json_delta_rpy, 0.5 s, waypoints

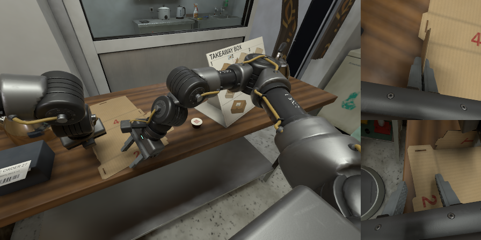R 459 -41 41, 21 61 -76, 92 13 36, 50. L 600 64 33, 54 8 -84, 15 -99 1, 1. Base. Head -29 40. Camera 124 -41 440, 67 -37 -65, -48 -88 0

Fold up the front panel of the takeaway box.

{"right": {"position": {"x": 9.6, "y": 0.7, "z": -12.3}, "rotation": {"roll": 0.0, "pitch": 0.0, "yaw": 0.2}}, "left": {"position": {"x": 0.8, "y": 0.0, "z": 18.5}, "rotation": {"roll": 0.3, "pitch": 0.1, "yaw": -0.1}, "grip": 0.00}}
